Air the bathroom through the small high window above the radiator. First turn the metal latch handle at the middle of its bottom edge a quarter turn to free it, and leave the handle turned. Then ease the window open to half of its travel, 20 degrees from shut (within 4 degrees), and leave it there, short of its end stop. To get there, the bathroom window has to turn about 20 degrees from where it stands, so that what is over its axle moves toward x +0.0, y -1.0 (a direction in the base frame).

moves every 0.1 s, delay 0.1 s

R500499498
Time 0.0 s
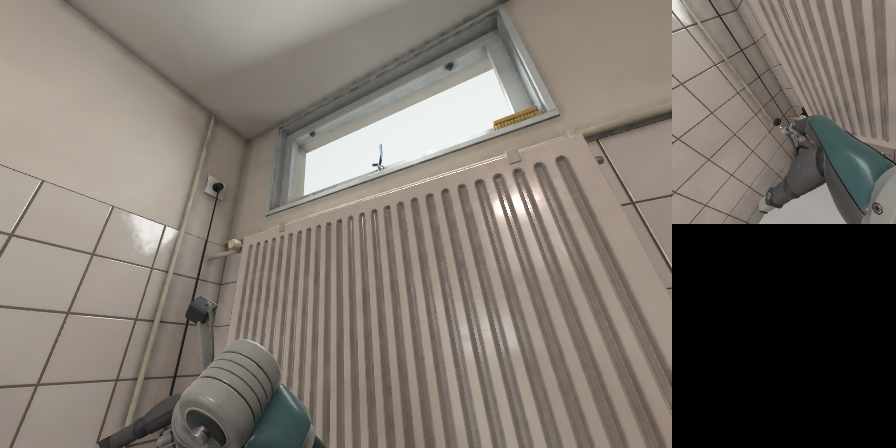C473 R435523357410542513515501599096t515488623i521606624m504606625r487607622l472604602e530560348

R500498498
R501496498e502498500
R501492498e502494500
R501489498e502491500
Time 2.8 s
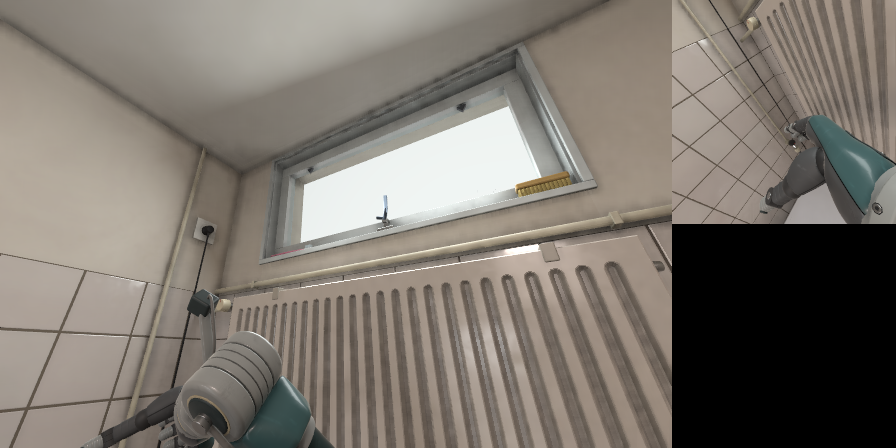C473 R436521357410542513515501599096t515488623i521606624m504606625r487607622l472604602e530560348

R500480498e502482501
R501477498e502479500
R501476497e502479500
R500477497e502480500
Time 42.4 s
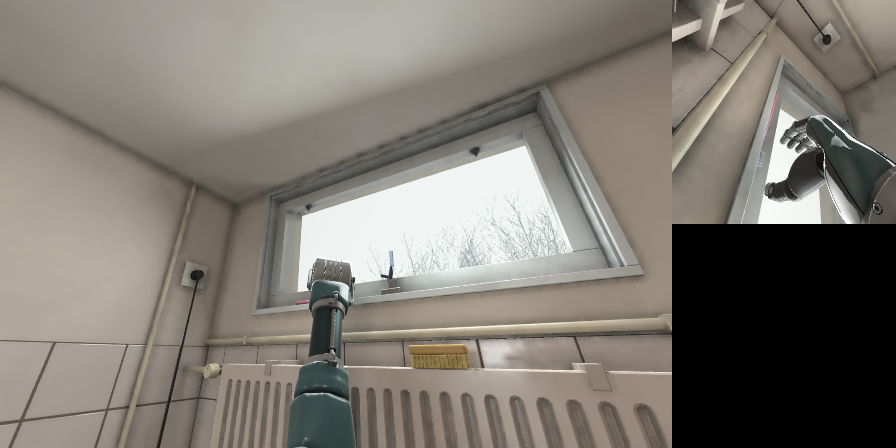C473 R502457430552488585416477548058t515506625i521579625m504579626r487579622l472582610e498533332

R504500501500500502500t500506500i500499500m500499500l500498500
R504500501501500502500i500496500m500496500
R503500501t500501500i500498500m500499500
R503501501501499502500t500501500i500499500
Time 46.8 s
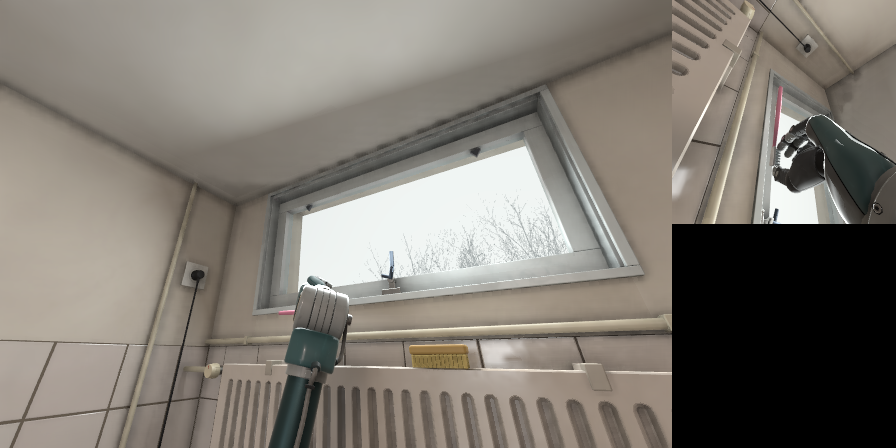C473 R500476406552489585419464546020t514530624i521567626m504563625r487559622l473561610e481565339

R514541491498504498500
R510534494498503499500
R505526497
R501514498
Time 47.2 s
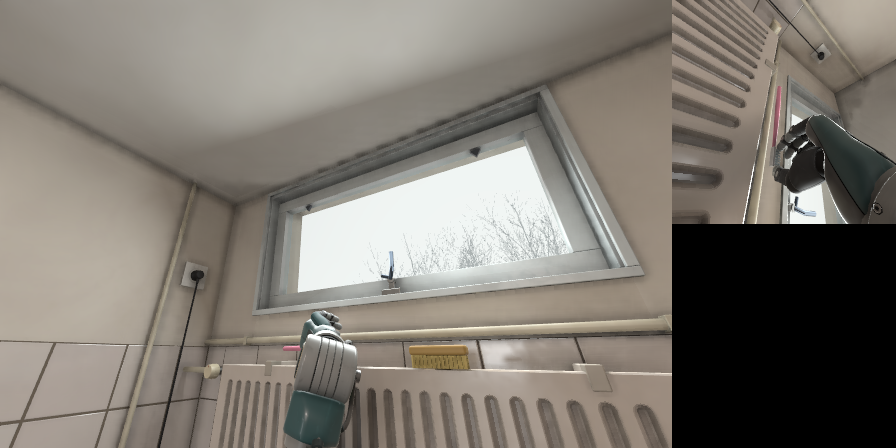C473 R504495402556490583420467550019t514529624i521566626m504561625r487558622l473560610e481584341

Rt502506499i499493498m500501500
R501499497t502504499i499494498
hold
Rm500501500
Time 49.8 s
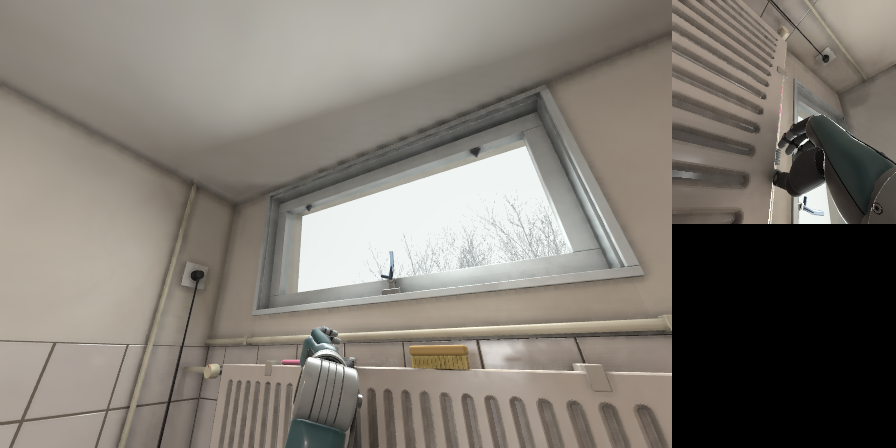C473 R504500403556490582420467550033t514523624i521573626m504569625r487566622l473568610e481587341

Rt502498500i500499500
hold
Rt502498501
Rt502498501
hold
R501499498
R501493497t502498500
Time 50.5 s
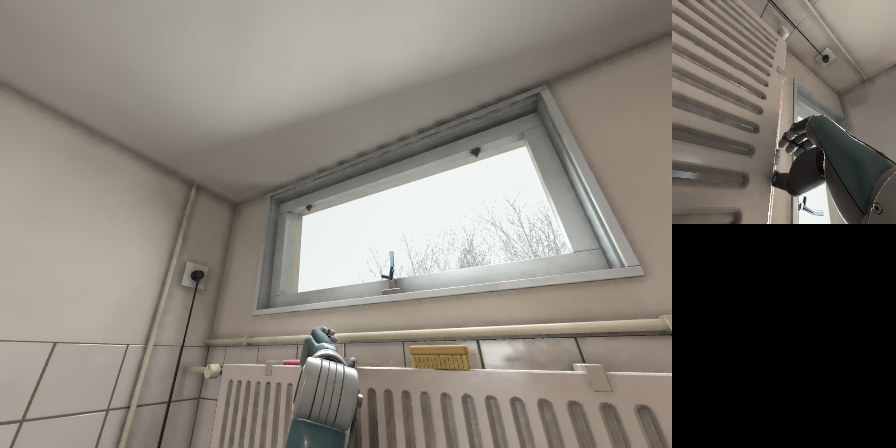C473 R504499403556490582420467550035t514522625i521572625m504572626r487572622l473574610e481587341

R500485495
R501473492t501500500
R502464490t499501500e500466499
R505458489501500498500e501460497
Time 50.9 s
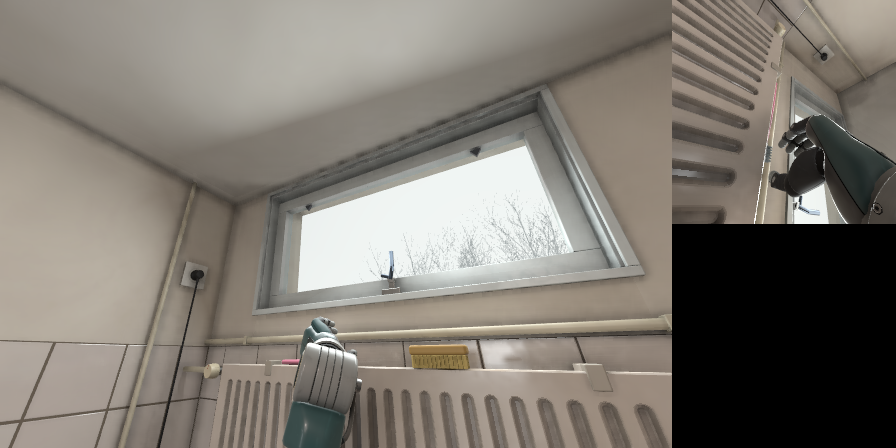C473 R504491401556491582420467551036t516521625i521572625m504572626r487572622l473574610e481577341

R508456490501500497500
R514456494501501493500
R521459499502501490500
R526461502503501488500
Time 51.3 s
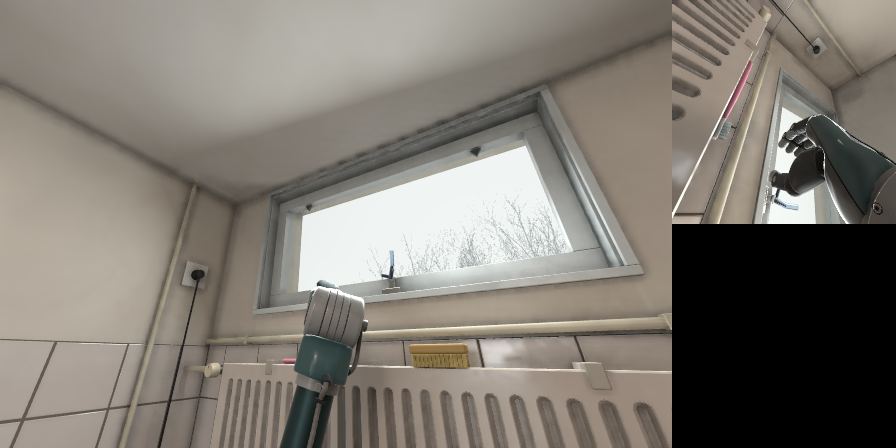C473 R509472399556486582419473551036t515521625i521572625m504572626r487572622l473574610e486559340

R527461503503500486500
R526461502502500486500
R526461501502501486500
R526461501503501486500
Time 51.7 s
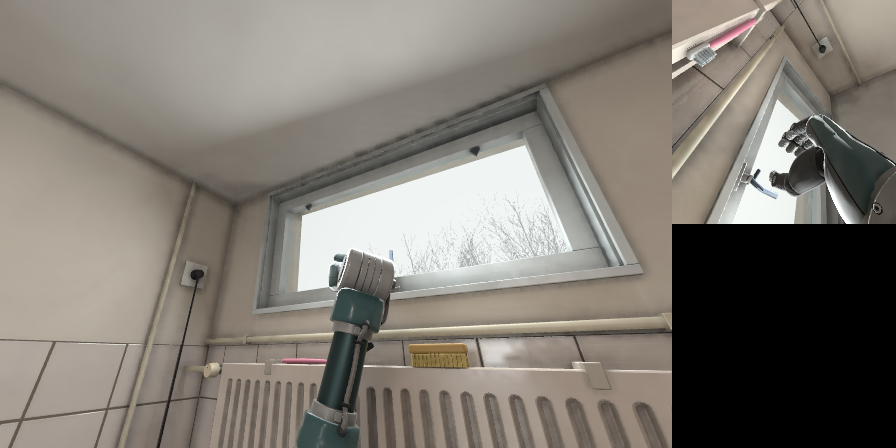C473 R518458401553475581416486552035t515521625i521572625m504572626r487572622l473574610e494547339

R524464501503500487500
R516478500502500492500
R506492498
hold
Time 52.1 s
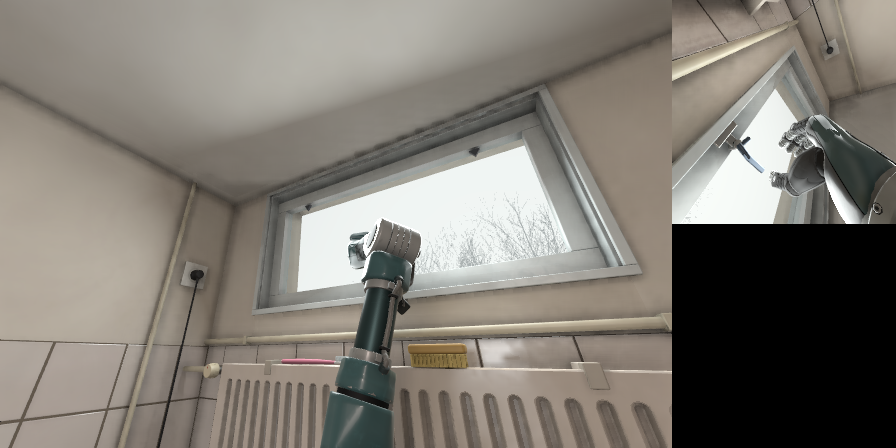C473 R528443403549463579415499553035t515521625i521572625m504572626r487572622l473574610e503534335

hold
hold
hold
R503499496
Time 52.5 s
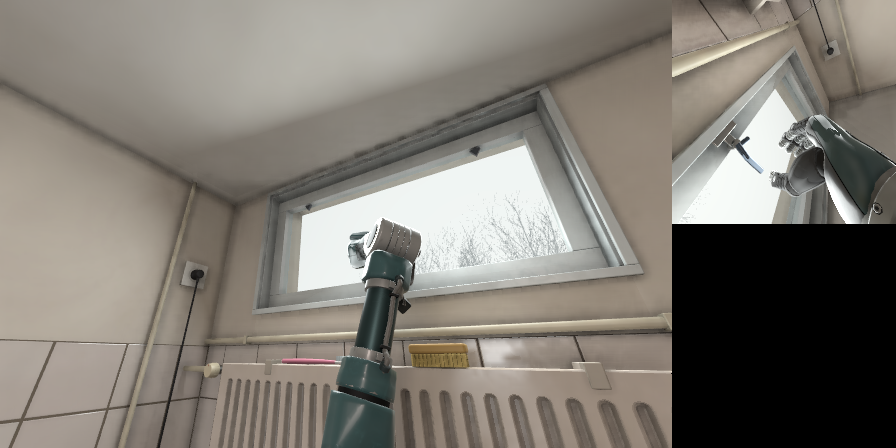C473 R527443403549463579415499552035t515521625i521572625m504572626r487572622l473574610e504534334

R502499496
R501499496
hold
hold
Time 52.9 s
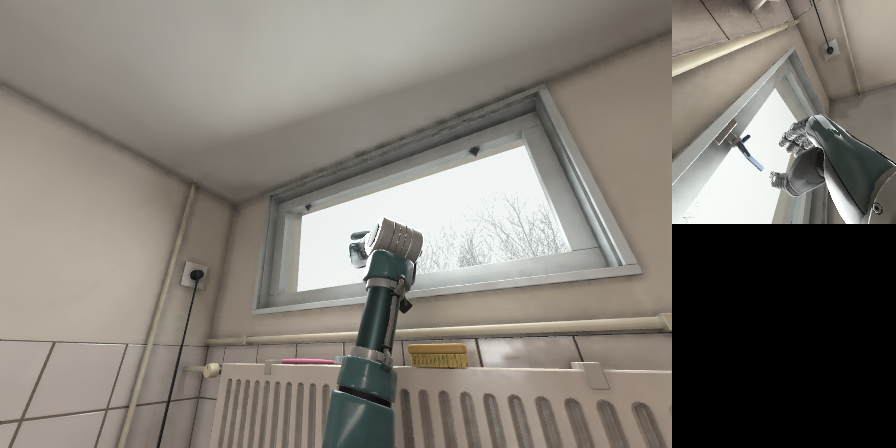C473 R528443403549463579415499552035t515521625i521572625m504572626r487572622l473574610e504534334

hold
R509497508499500500500t500504500i500496500m500497500r500497500l500497500
R518495519498500501500t500509498m500497499
R523494522t500502500i500499500m500497500l500500499
R520495519499499501500t500505499i500498500m500498500l500499500
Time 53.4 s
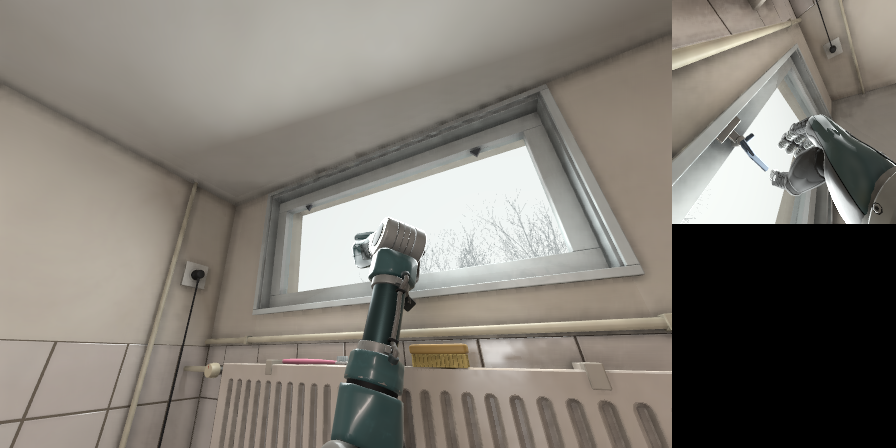C473 R531442407549464579415499552030t515525624i521569625m504569625r487570622l473572610e508531333

R514496515t501512497i500493498m500496499l500499500
R509497511t500502500i500498500m500499500
R504498505500500500500t500495501i500501500m500501500
Rt499491502
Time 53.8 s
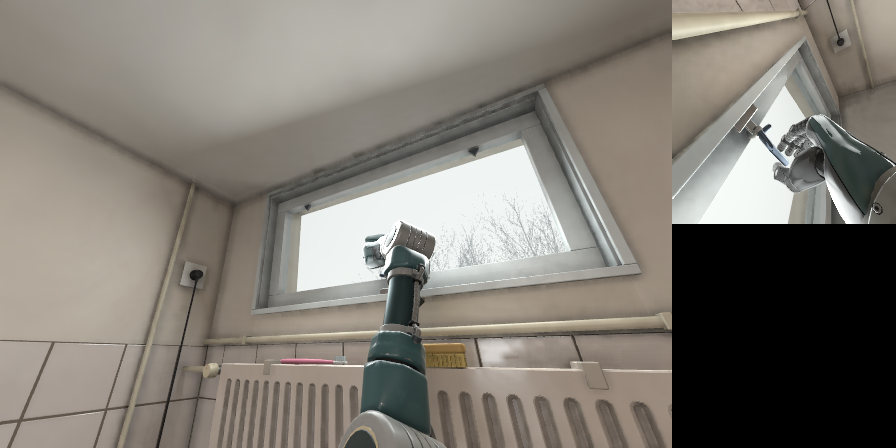C473 R537441415549466580414499552016t516534622i521565624m504566625r487569622l473571609e515525329

hold
hold
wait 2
R501500497
R501500498
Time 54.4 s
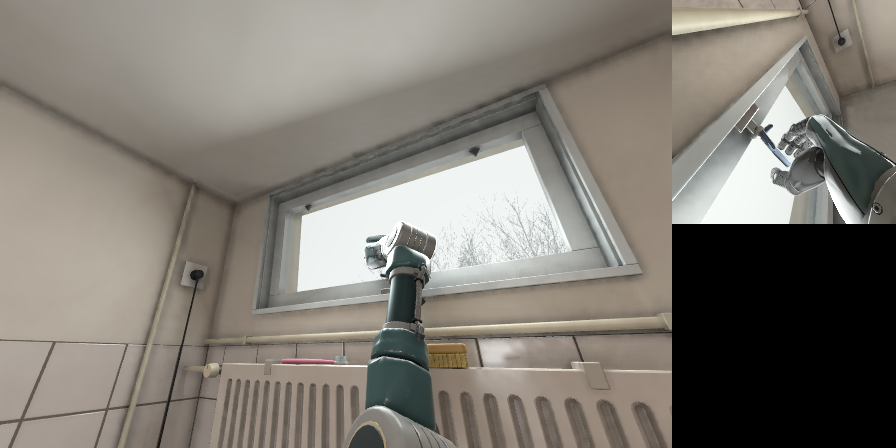C473 R537441416549466580414499552028t515525624i521568625m504568625r487569622l473571609e516524329

hold
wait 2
Rt500505500i500497500m500495500r500494500l500495500
hold
Rt500505500i500497500m500495500r500494500l500495500
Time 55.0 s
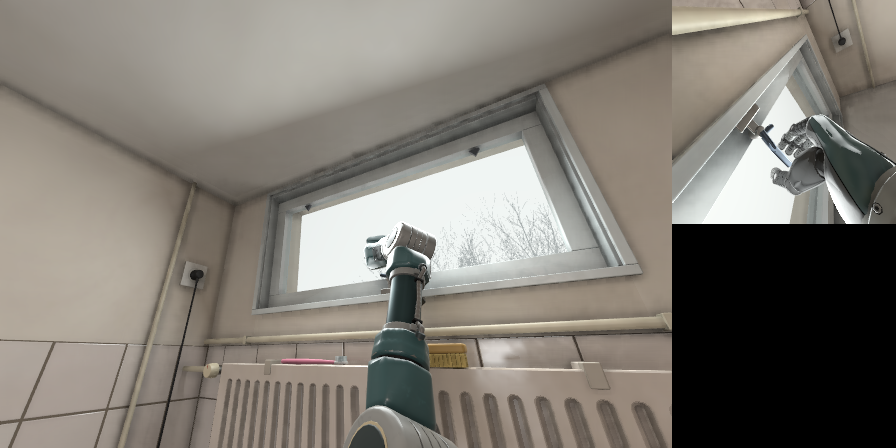C473 R538441416549466580414499552027t515526624i521568625m504567625r487568622l473570609e516524329

Rt500504500i500496500m500495500r500494500l500494500
Rt500504500m500495500r500494500l500494500
Rt500504500i500496500m500495500r500494500l500494500
Rt500504500i500496500m500495500r500494500l500494500
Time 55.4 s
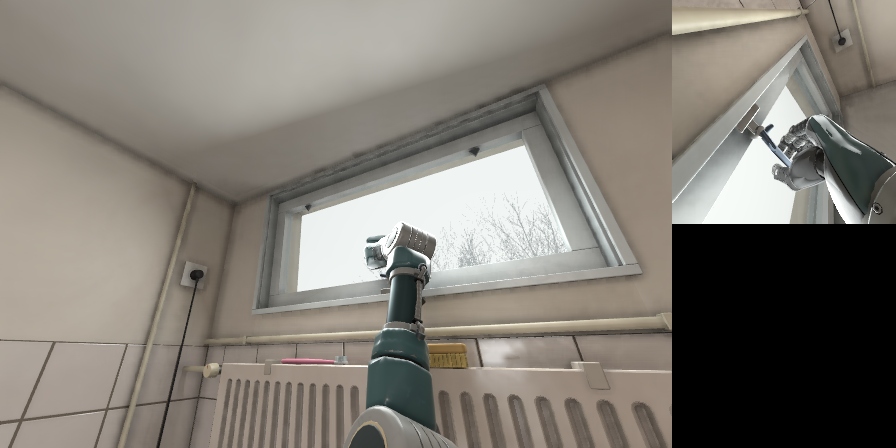C473 R538441416549466580414499552015t515532624i521563625m504561625r487560622l472562610e516524329

Rt500504500i500496500m500499500r500494500l500494500
Rt500504500i500496500r500494500l500494500
Rt500504500i500496500
Rt500499500i500496500
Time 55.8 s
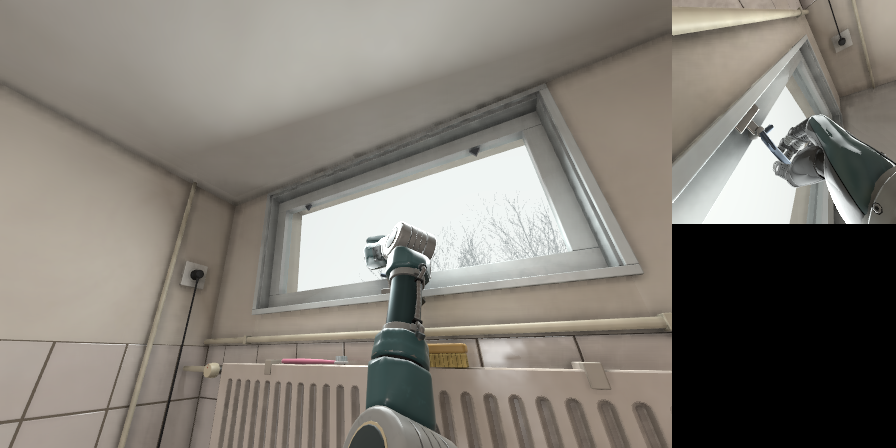C473 R537441416549466580414499552007t515536625i521559625m504559626r487553622l472555610e516524329

Rt500507498i500497499m500497499r500501499l500501500
Rt502525489i499488495m501492496
Rt505540478i498481490m501488494
R500500496t506539477i498480490m501488494r501499500
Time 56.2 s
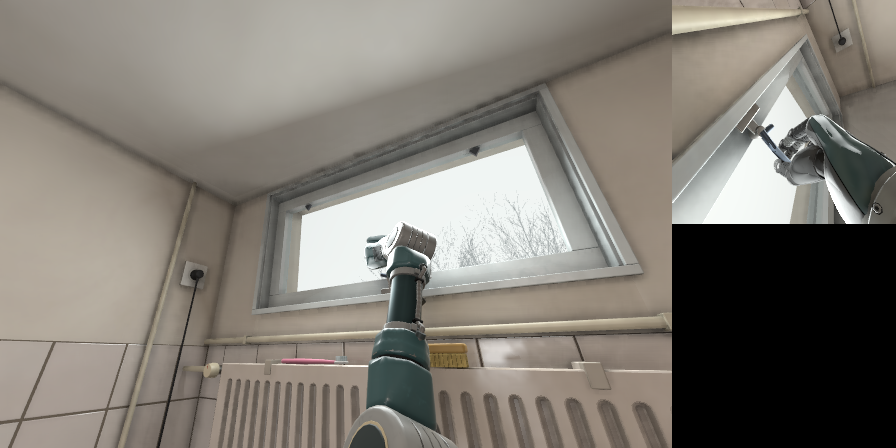C473 R538441416549466580414499552002t515540624i521556625m504558625r487553622l472554610e516524328

Ri500479490m500487494r501497499
Ri502478489m500487494r501494498
R493500493r501493497l501499500
Ri497478489r501493497
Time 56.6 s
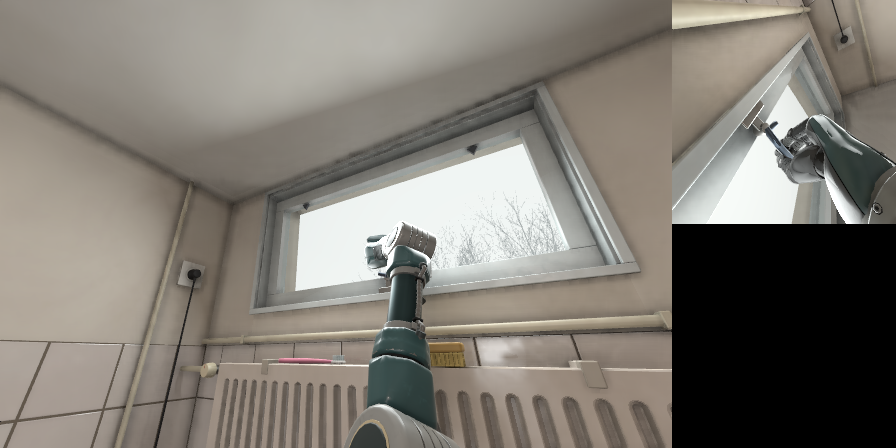C473 R538441416550466580415499552000t515547621i521555624m503555625r487554622l472555610e515524327

R494500492502500503500
R496501490506500510500
R498502489509499514500
R498502489510499515500
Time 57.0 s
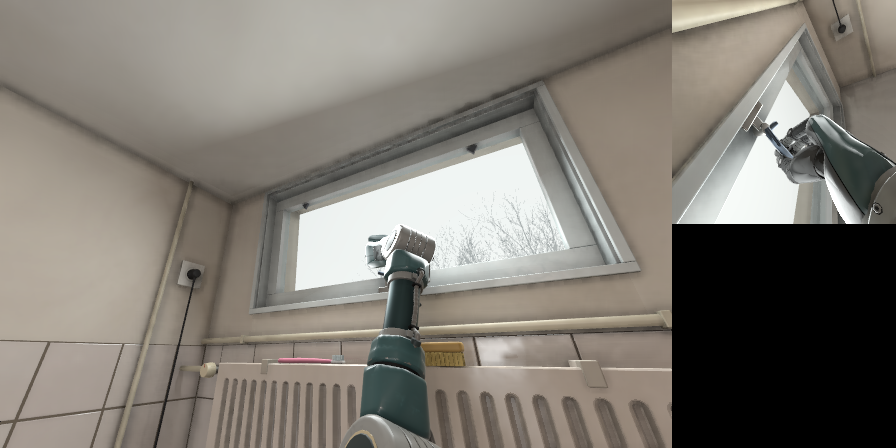C473 R539441415554468578416485552000t516547621i522554624m503555625r487554622l473554610e512529331

R499503489509500516500t505531481i497478489m502488494r501493497e487520514
R499503489509500516500e487518512
R499503489510500516500
R499503489510500517500
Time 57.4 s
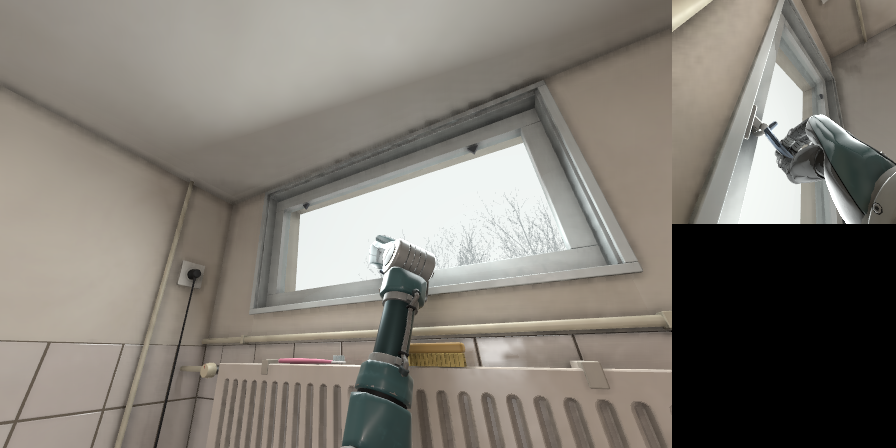C473 R542444414561471574422462550000t515547621i521555624m504554625r487552622l473554610e507534334

R499503489509501517500
R498503489509501516500i498477488l500499500
R498504489509501516500
R498504489509501517500
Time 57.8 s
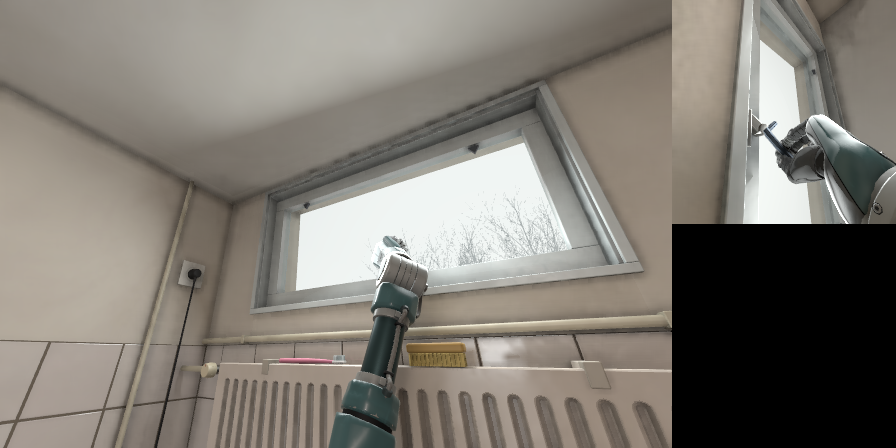C473 R544446412568478570435439545000t515547621i522555624m504554625r487552622l473553610e502540336

R498504489509500517500
R498504489509500517500
R498504489509501517500e481501494
R498504489509501518500
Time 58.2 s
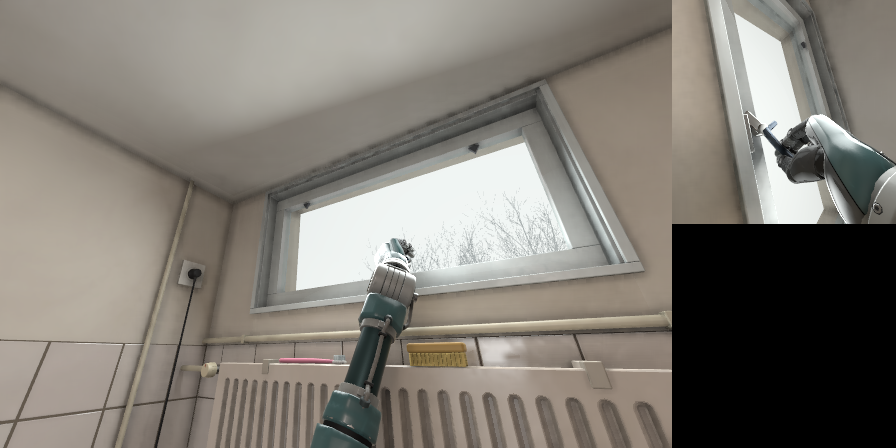C473 R546449411573489567453420537000t515547621i522555624m504554625r487551621l473553610e496543336

R498504489508501518500t505530482i497476488m501488493r502495498
R498504490508501518500
R497504490508501517500
R497505490508500517500
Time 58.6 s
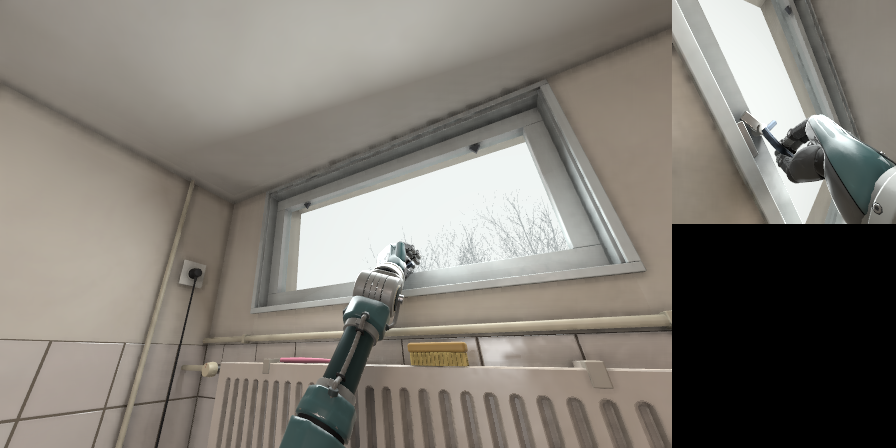C473 R547453410575502566477407529000t516547621i522555624m506554624r488551621l473553610e488540331

R496505491508500518500t504529482i497475487
R496505491507500518500
R496505491507500518500t504529483
R496505491507500518500
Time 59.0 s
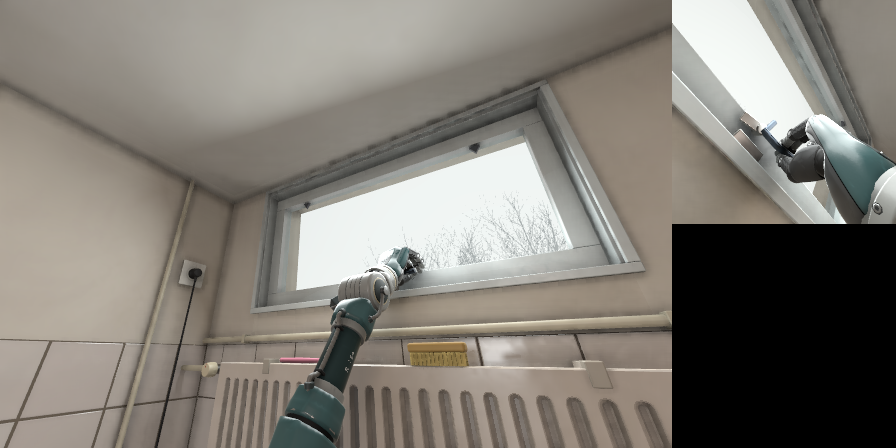C473 R547457410573515567502402520000t516548621i522555625m506553624r488551621l473553610e486540330

R497503491506500514500
R497500491504500507500r500495498
hold
hold
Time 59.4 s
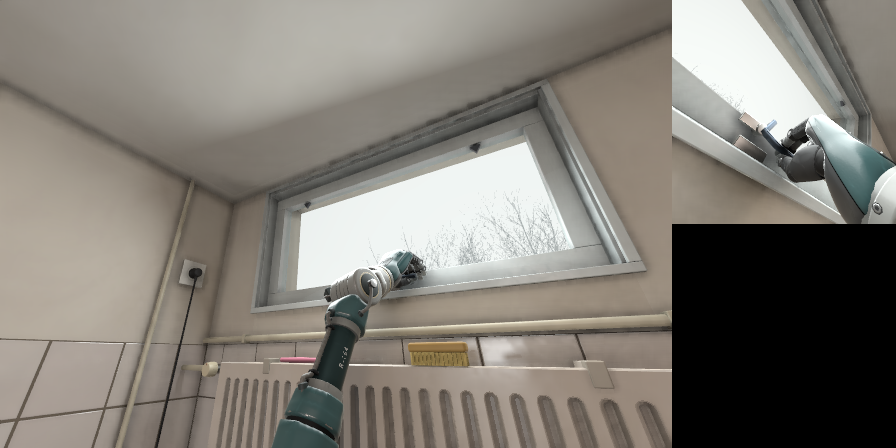C473 R547459410570523568518403514000t516548621i522555625m506554624r488550621l473553610e488540331

R495497486500500500500i497475486m499487493
R492497482i497474486
R489495477500500501500t504528483m498487492r501499499
R486494472500500501500t504534477i497477489m496490494r500504502
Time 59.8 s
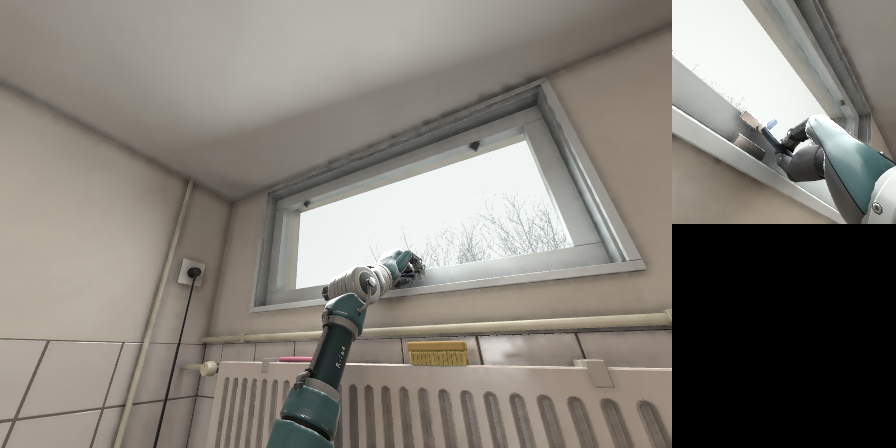C474 R545459408570524568519403515000t517548621i522556625m509554625r488547620l473553610e486540329

R483492467499500500500
R481491464499500500500
R480488460499500501500
R477486456499500501500e484495486
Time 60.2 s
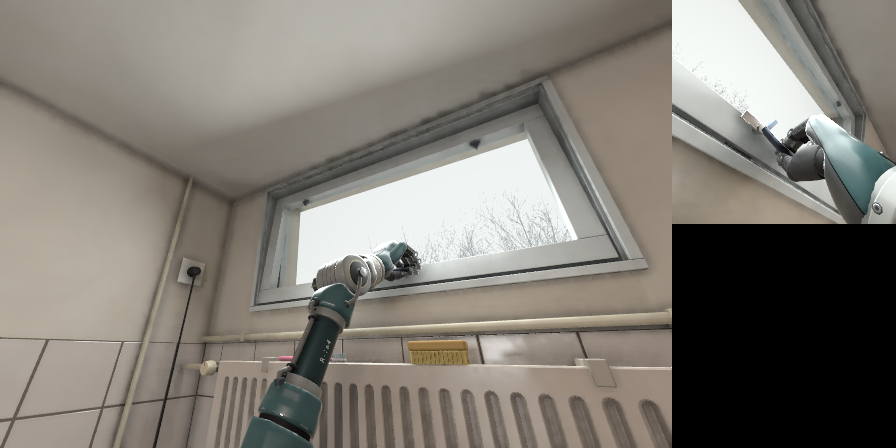C474 R539458399569528567521404519000t516549621i522557625m505555625r488550622l473553610e479539323

R475484452499500501500e484493484
R473481448499500501500e487492483
R472477446499500501500e492490484
R472474446499501501500e499490490
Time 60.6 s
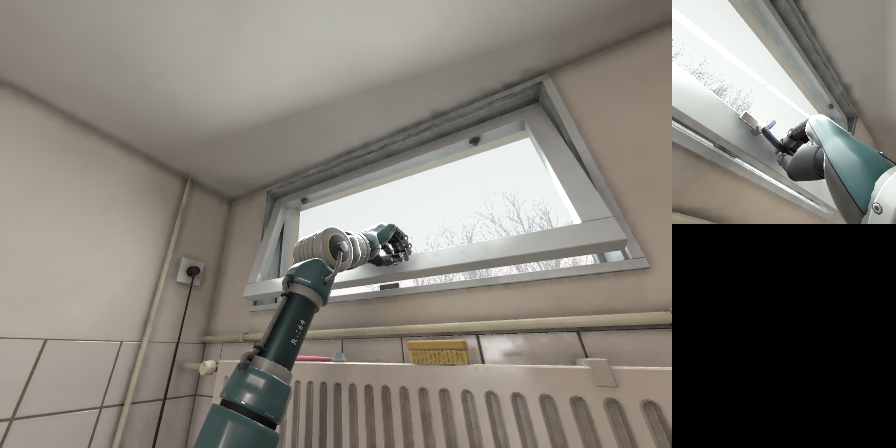C474 R531454384567534566524406524000t516550621i522558626m505555625r488551622l473553610e472534314

R472472446499501501500e506489495
R473471448499500500500e508485492
R475470450500500500500
R476470452500500500500
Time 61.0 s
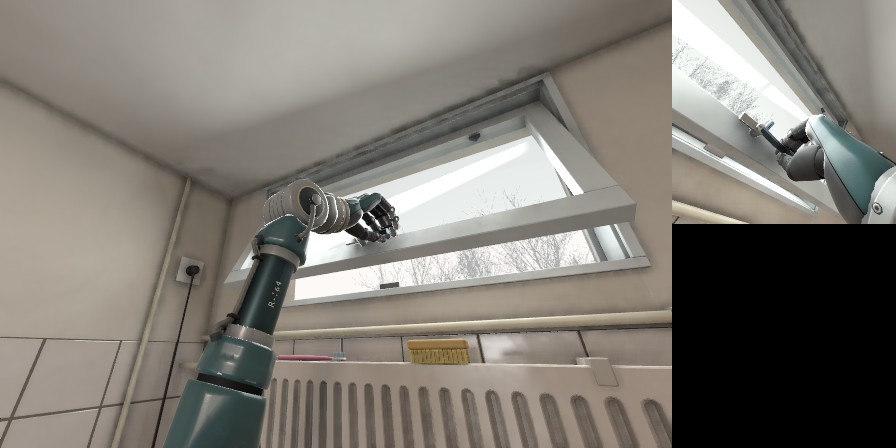C474 R523447372567538564526408529000t516550621i522558626m505555625r488551622l473553610e473530310

R478470455501501500500
R480472459502500500500
R483475463502500500500
R485477466502500499500
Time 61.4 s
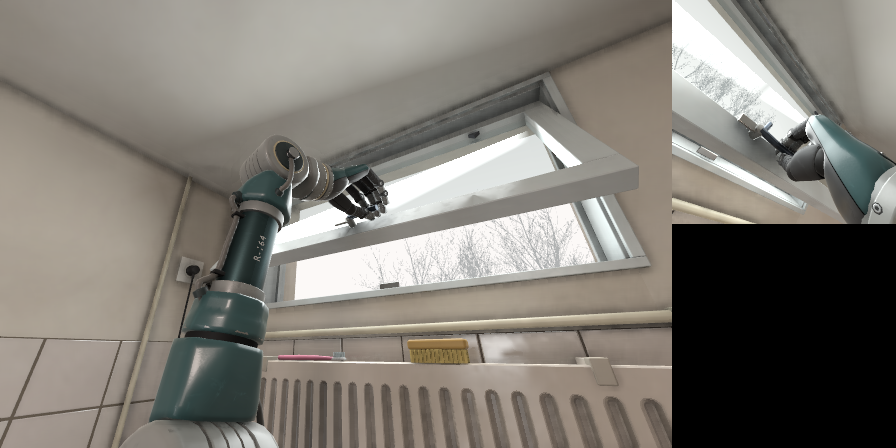C474 R517439362566543562528410532000t516550621i522558626m505555625r488551622l473553610e477519300

R487478468502500499500
R488480470
R490483473
hold
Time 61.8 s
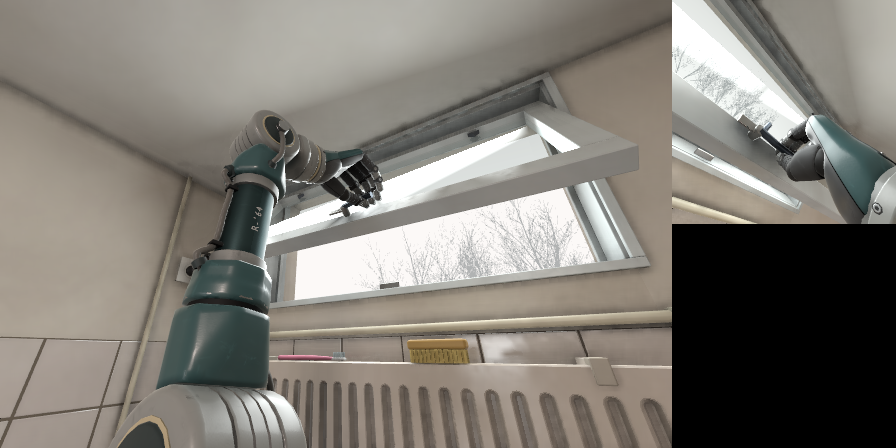C474 R515435359565544562529410533000t516550621i522558626m505555625r488551622l473553610e480515296

hold
hold
R497494488502500499500t502517491i498487495m500494497
R501499495500500500500t500501500i500499500m500499500
R501499496t500499500i500501500m500501500r500501500l500501500
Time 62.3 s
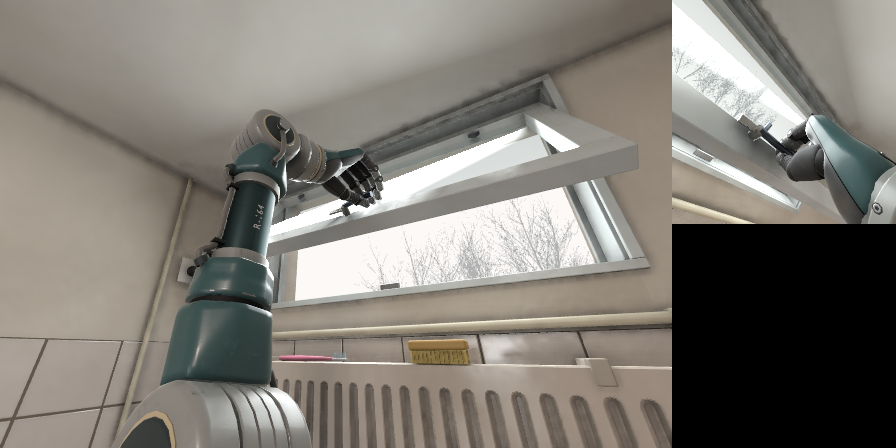C474 R515435360565544562529410534000t516550621i521558626m505555625r488551622l473553610e481515298

R501499497t500498500i501500500m500502500r500502500l500502500
Rt500498500i500500499m500501499r500503500l500503500
Rt500498499i500500499m500501498r500504500l500504500
Rt499487502i499506499m500507499r500508499l500511500
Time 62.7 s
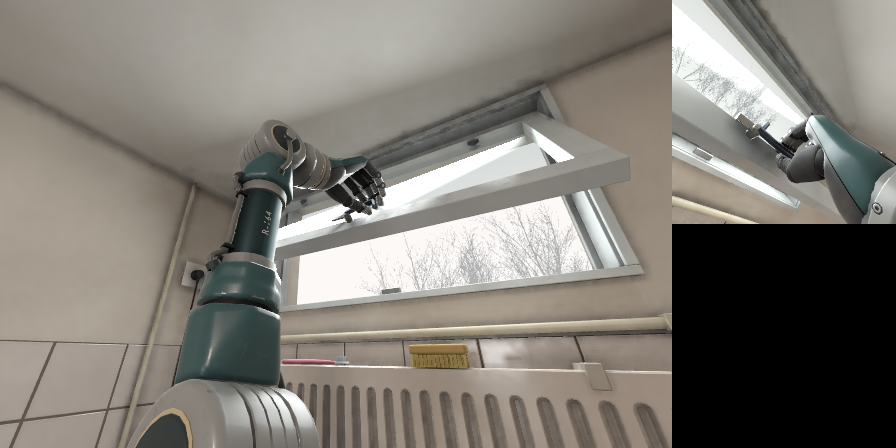C473 R517435363565544562529410534000t516547622i522562626m505559626r488554622l473555610e483515303

Rt499479502i499513499m499512498r500513500l499517500
R501500500t499475503i499518499m499515498r500516500l500519500
R501500499t500481502i499512500m499514500r500518500l500512500
R498499494t500488501i500504500m499508501r500512500l501509499
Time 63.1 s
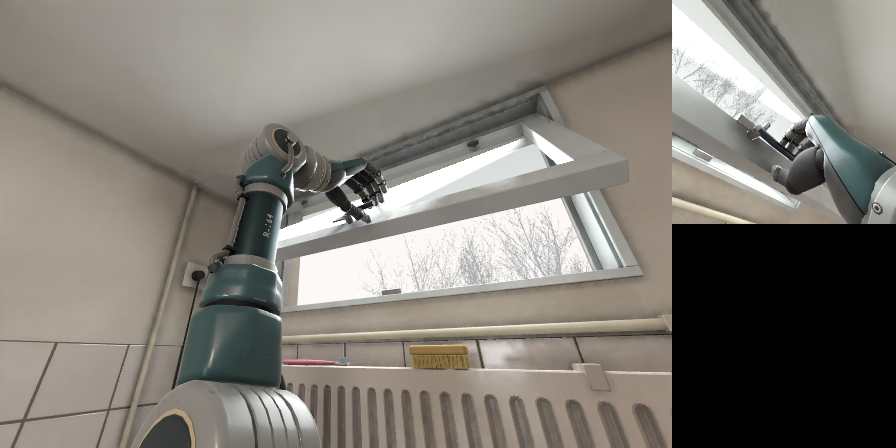C473 R517435364565544562529410533039t515522624i521578625m504575624r488571622l472575610e484515304

R494498487m500503501
R489497478
R486497473l500501500
R490499480
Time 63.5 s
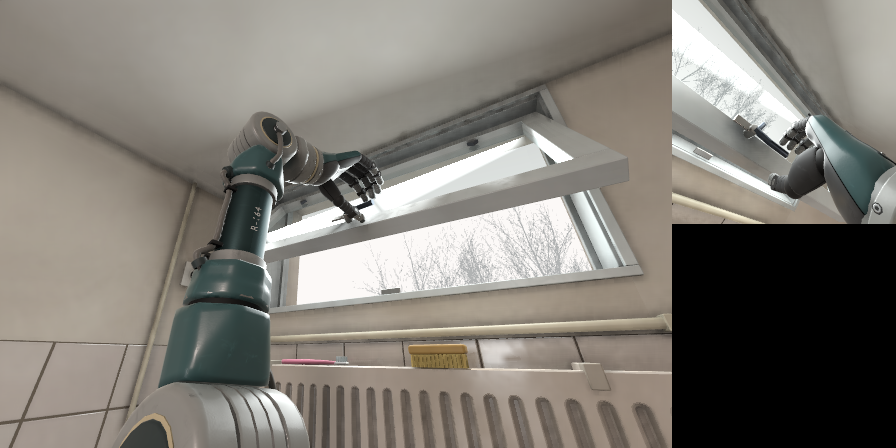C473 R513435358565544562529410533046t515517625i521577625m504578625r488578622l473580609e481515302

hold
hold
R503500500
R501500498500500499500
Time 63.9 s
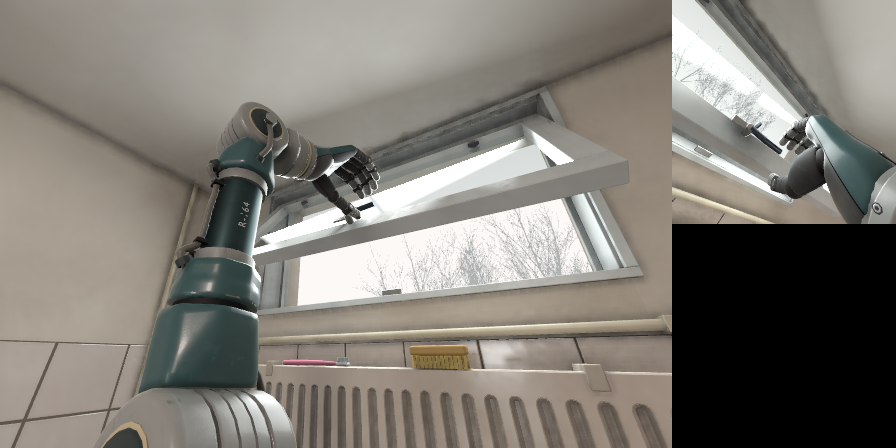C473 R512435356565544562529410533046t515517625i521577625m504578625r488578622l473580609e480516301

R496504495502498493500
R493511495504496486500
R491516497504496483500
R493517498504496483500e475541523
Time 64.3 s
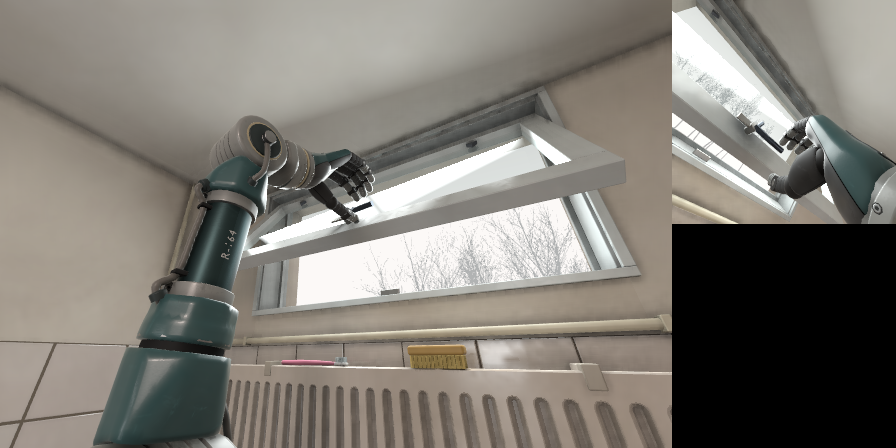C473 R510438356568533566515406531046t515517625i521577625m504578625r488578622l473580609e472523304

R496516497504496483500e485539526
R499515496505496483500e490536524
R498515495504496483500e494534523
R495515495504496483500e500532525
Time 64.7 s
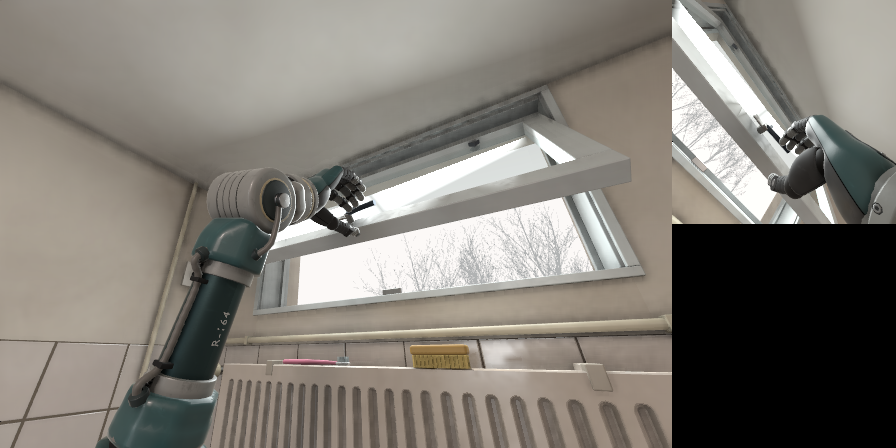C473 R508444355569510571489404524046t515517625i521577625m504578625r488578622l473580609e464540313

R494516496504495483500e504531525
R494516498504495483500e505530522
R496515498504496483500
R497515498504496483500
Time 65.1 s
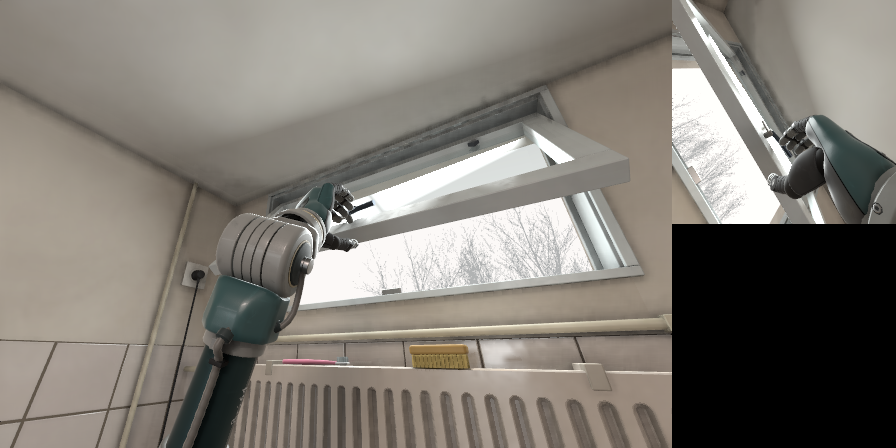C473 R505450355564488576463409517046t515517625i521577625m504578625r488578622l473580609e464553322

R499517501501499484500e505523514
R501519506499502485500e507522514
R503521512496505485500e512522517
R506522515494508486500
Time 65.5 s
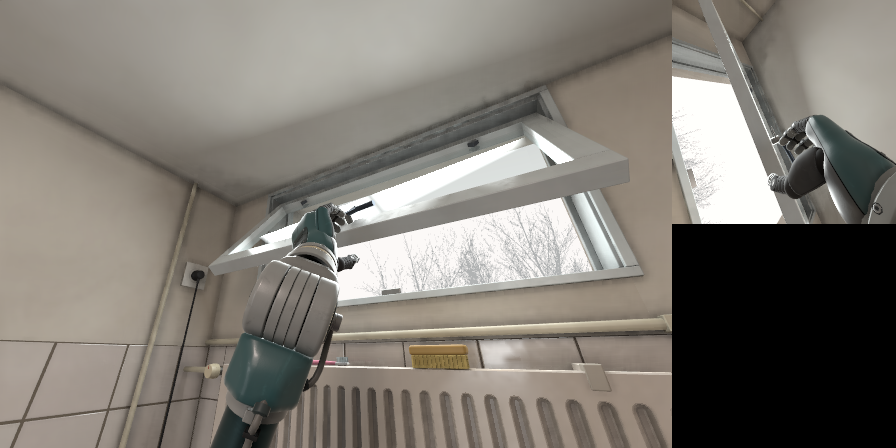C473 R504457357559472575442420516046t515517625i521577625m504578625r488578622l473580609e467563329

R508523517493510487500
R507523517493510487500
R507523516493510487500
R507523516493510487500
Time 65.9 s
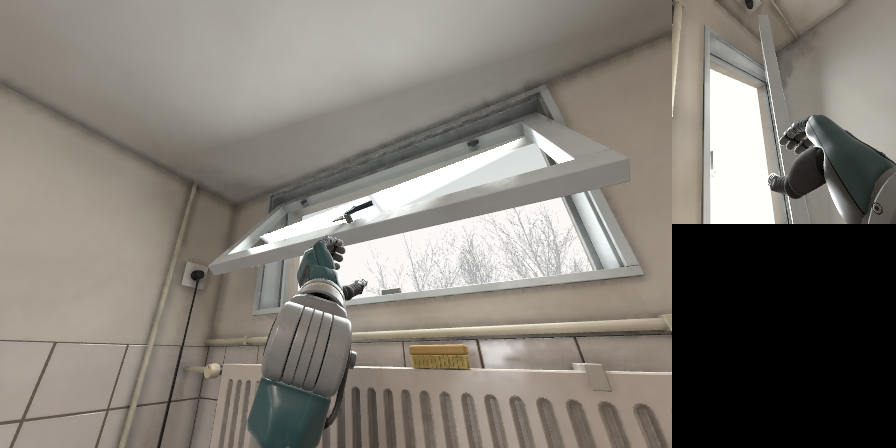C473 R507467365564466569431436532046t515517625i521577625m504578625r488578622l473580609e474572336

R507522516493511487500
R507519516493511488500
R508513514493513492500
R509508511494515495500
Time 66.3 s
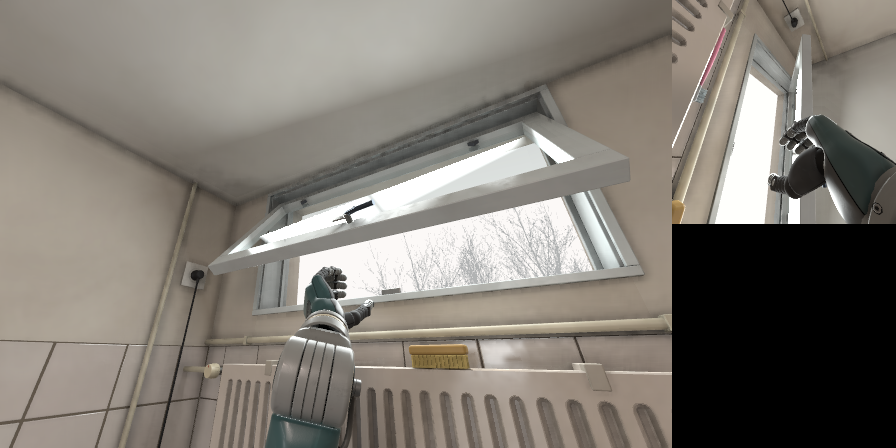C473 R511477373569461561428454553046t515517625i521577625m504578625r488578622l473580609e483582343

R508505510494516496500
R507503511494516496500
R508502511493517497500
R509503511494517497500
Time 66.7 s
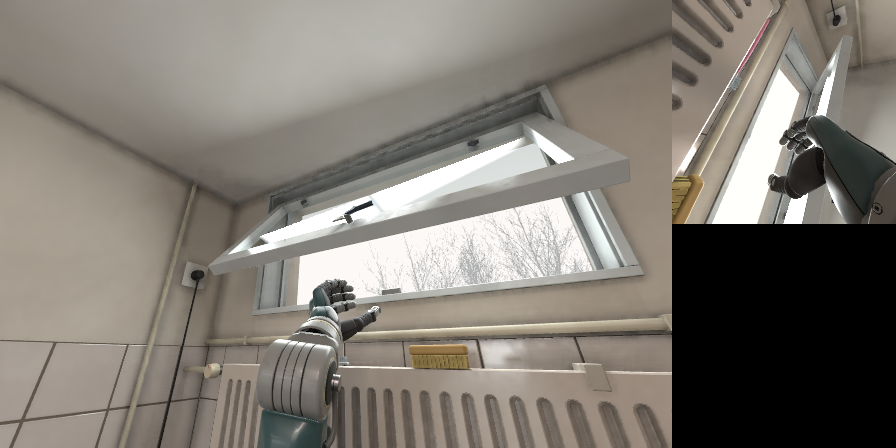C473 R514479378580462546442464573046t515517625i521577625m504578625r488578622l473580609e487582344

R509503510494516497500
R509503511494516497500
R509502511494517497500
R510503510494517497500
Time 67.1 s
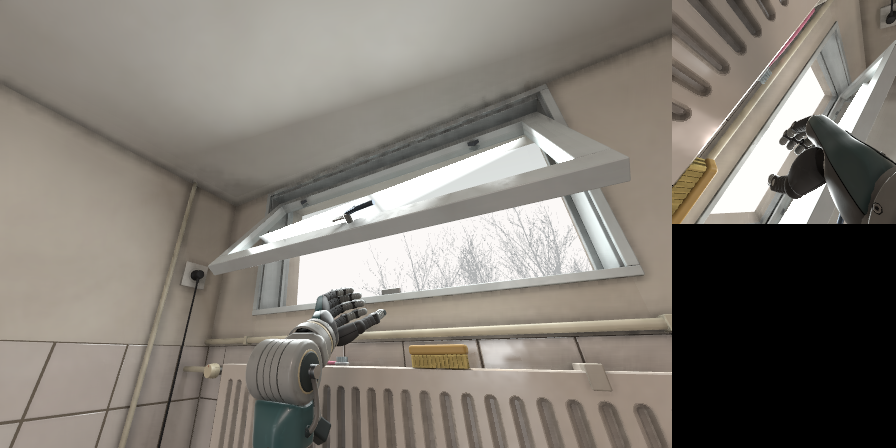C473 R518480383587462531458473586046t515517625i521577625m504578625r488578622l473580609e489582345

R510504508493517499500
R511505505493516501500
R511506501494516503500
R512507498494516505500
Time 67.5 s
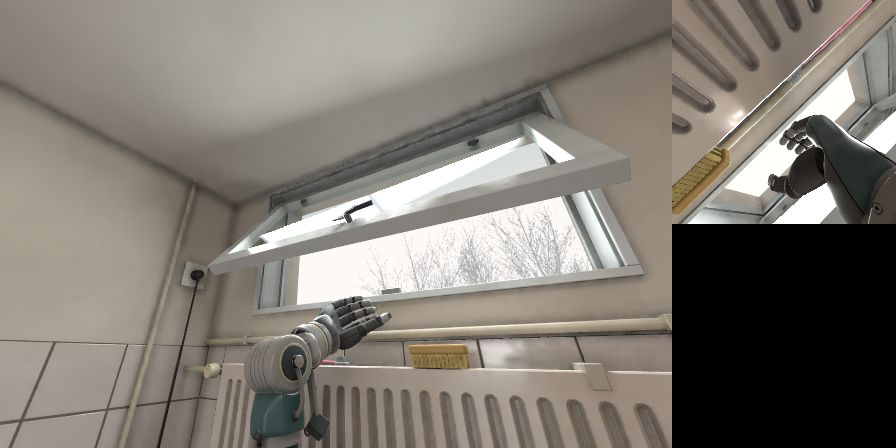C473 R523483386593464510484484597046t515517625i521577625m504578625r488578622l473580609e491580346

R513507497494515507500
R513507497494515507500
R513507497494515506500
R513508498493516506500
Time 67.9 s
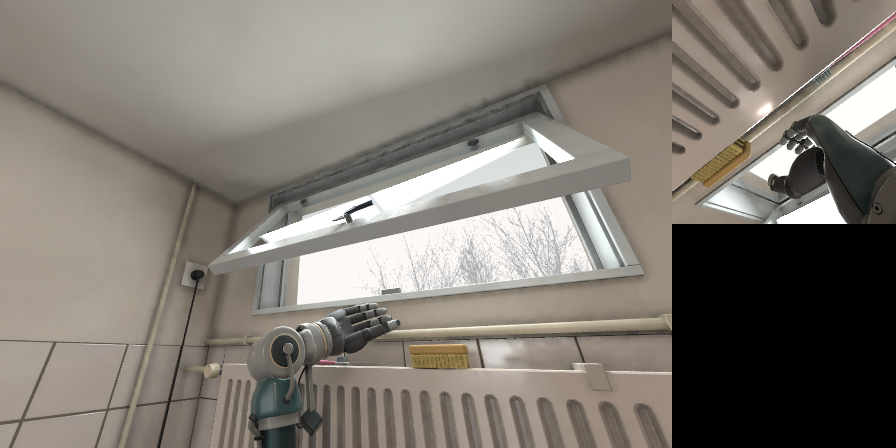C473 R528487385596473491507493599046t515517625i521577625m504578625r488578622l473580609e492575346

R513508498494516507500
R512508498495515508500
R510508499495515509500
R509507499496514509500
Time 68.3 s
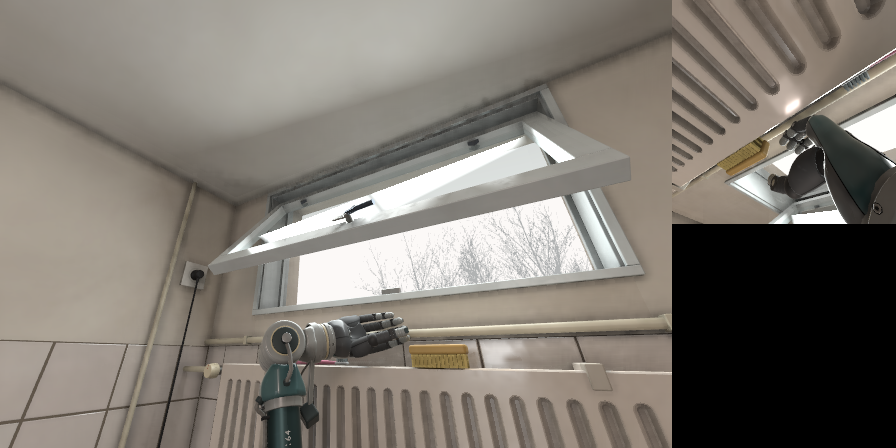C473 R533490385594481473528503596046t515517625i521577625m504578625r488578622l473580609e493570345

R505504498498508506500
hold
hold
hold
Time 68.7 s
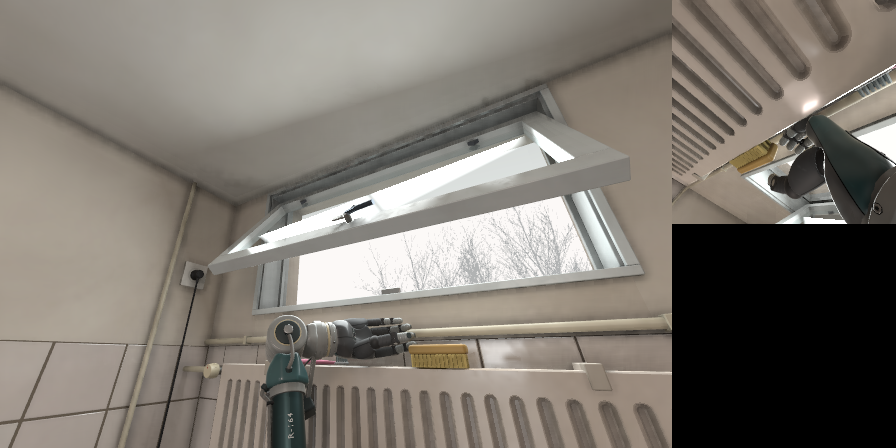C473 R534492385592487464537508593046t515517625i521577625m504578625r488578622l473580609e493564344

hold
hold
R500499498
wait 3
R503503496501500503500
